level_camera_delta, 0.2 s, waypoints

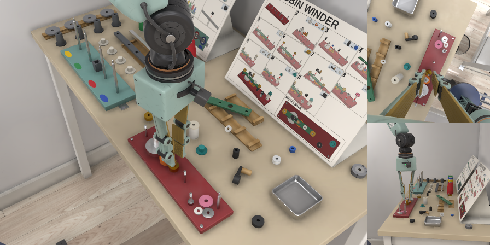R -31 704 605, 0 100 0, -66 0 -76, 24. Camera 1602, -1 71 70, 100 1 0

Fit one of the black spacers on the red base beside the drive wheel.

R496466520
